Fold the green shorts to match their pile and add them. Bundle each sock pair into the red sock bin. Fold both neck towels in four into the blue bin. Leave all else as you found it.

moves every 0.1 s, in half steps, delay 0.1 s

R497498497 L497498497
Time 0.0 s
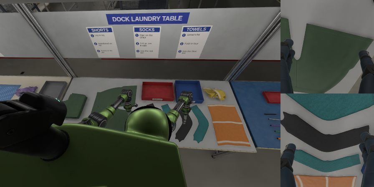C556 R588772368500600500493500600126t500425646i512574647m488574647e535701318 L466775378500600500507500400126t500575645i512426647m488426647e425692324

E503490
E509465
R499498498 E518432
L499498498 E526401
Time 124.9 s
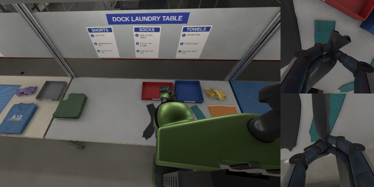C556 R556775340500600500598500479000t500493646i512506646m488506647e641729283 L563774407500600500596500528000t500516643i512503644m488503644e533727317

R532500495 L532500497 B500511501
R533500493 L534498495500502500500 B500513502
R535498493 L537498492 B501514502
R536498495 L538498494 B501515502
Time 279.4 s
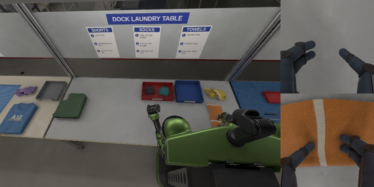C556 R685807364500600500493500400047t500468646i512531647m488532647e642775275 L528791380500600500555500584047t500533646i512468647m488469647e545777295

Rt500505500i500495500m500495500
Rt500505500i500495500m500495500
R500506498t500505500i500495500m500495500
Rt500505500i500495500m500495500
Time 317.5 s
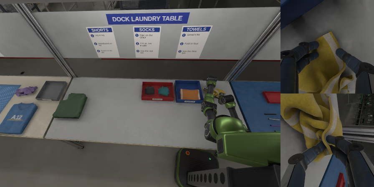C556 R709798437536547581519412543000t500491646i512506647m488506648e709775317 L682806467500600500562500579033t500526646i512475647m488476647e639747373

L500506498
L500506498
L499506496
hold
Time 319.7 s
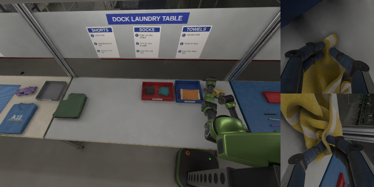C556 R709798437536547581519412543000t500491646i512506647m488506648e709775317 L682808467500600500562500579005t500511646i512489647m488488646e639747373

Lt500495500i500505500m500505500
Lt500495500i500505500m500504500
Lt500494500i500506500m500505500
Lt500499499i500507499m500506500
Li500508499m500501500
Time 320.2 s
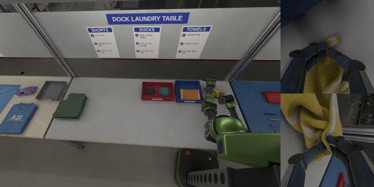C556 R709798437536547581519412543000t500491646i512506647m488506648e709775317 L682808467500600500562500579000t500509647i512492648m488491648e639747373

Lt500490496i500507497m500506497
L501504498t500480491i500513493m500512494
Lt500472485i500519489m500519491
Lt500472484i500520489m500521490
L499504496t500473484i500516491
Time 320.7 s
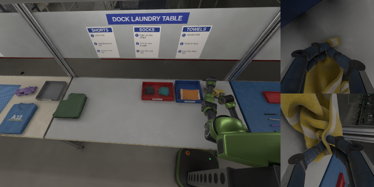C556 R709798437536547581519412543000t500491646i512506647m488506648e709775317 L682808467500600500562500579000t500507646i512499645m488492647e639746373

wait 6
L499506496
hold
L499504496500502500500
hold
hold
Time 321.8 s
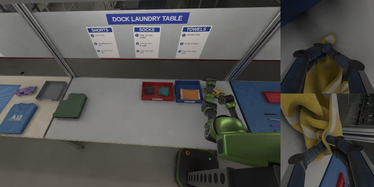C556 R709798437536547581519412543000t500491646i512506647m488506648e709775317 L682808467500600500562500578000t500506646i512501644m488492647e639746373

hold
L499506496
hold
hold
L499504496
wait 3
R504470499502498500500 L499470494500502502500
R507440502504496501500 L500436494503504505500
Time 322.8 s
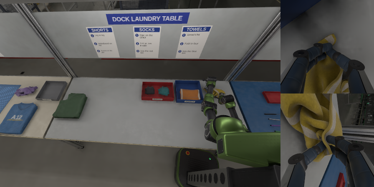C556 R709797437536547581519412543000t500491646i512506647m488506648e709775317 L682808467500600500562500578000t500506646i512501644m488492647e639747373

R512416505504494501500 L502404493508510508500
R516408508507492502500 L504394493513514511500
R523416511507490502500 L504400491519518512500
R529426516507490502500 L502412491523522511500
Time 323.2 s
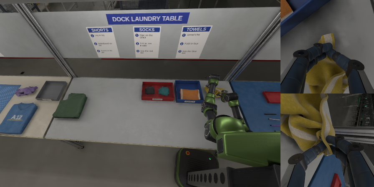C556 R711784439532545584518411541000t500491646i512506647m488506648e710774319 L683792467495600507568498574000t500505646i512501644m488492647e639749371

R530440519507490502500 L500426492529522507500
R530448519506492500500 L500438492530522505500
R530454519506492500500 L500446490532522504500
R530456519507490502500 L500448490533522502500
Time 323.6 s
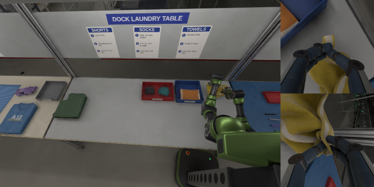C556 R716775442527542587517409539000t500491646i512506647m488506648e712772323 L683781466494597524576489564000t500505646i512501644m488492647e639755366

R532458521507490502500 L500450490533522502500
R532460521505490503500 L500450490533520500500
R534458522505490503500 L500450490533520500500
R532456523507490502500 L500448490533520502500
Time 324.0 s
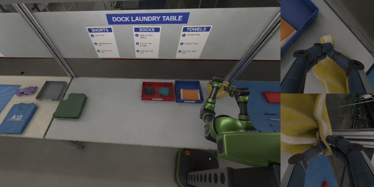C556 R721768446521540589516409537000t500491646i512506647m488506648e715770326 L683773465497591542583479551000t500505646i512501644m488492647e636761360

R534450522507490502500 L500442490533522502500
R534448522507488502500 L500438490534522504500
R535444524507488502500 L499436488533520502500
R535446526507488502500 L499434488533520502500
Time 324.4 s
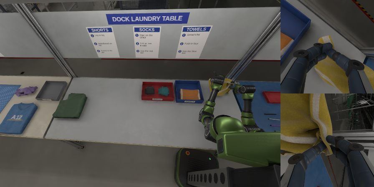C556 R726761449516537591516408535000t500491646i512506647m488506648e718768329 L683765465502582557588472538000t500505646i512501644m488492647e635764357

R535444526507488502500 L499434488533520502500
R535444526507488502500 L499434488533520502500m500520490
R535442526507488502500 L499436488533520502500
R535446524506490500500 L499440488533520500500
